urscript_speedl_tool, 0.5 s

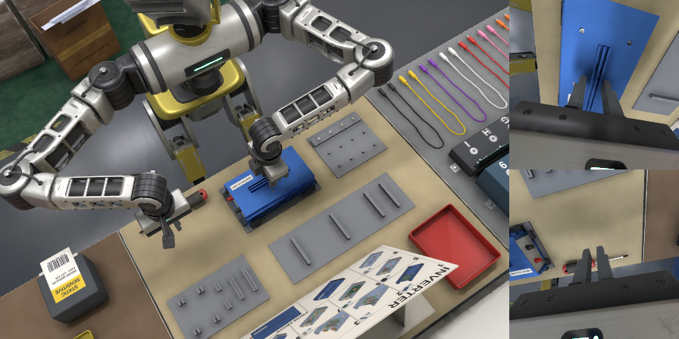R -263 1035 389, 0 100 0, -85 0 -53, 11. L -37 1084 539, -1 100 0, 52 0 -85, 26. Base. Camera 1155, -6 89 46, 100 7 0

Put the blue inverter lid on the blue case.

speedl(in_tool([0.000, 0.000, 0.000, 0.00, 0.00, 0.00]), a=5) # right
rq_move(230) # right
speedl(in_tool([0.028, -0.009, -0.055, 0.00, 0.00, -0.09]), a=5) # left
rq_move(194) # left
set_base([0.000, 0.000, 0.000])
